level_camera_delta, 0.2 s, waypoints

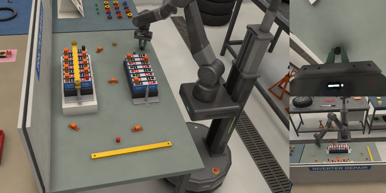R 69 1059 1602, 0 100 0, -97 0 26, 18. Base. Camera 1067, 6 68 73, 100 -8 0

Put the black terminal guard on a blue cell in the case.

R500481497500500500482 B500500500
